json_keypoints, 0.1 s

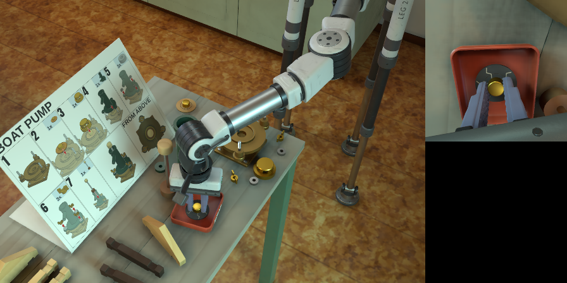R 879 -237 783, 0 1 -100, 16 -99 0, 20. Camera 1557 1 1787, -65 -19 -74, -29 96 0
{"arm": {"points": [878.9, -237.9, 903.2, 876.3, -217.3, 783.3, 882.6, -257.1, 783.1]}}

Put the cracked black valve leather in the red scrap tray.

{"arm": {"points": [878.8, -238.0, 903.1, 875.0, -209.0, 783.2, 883.9, -265.6, 782.9]}}
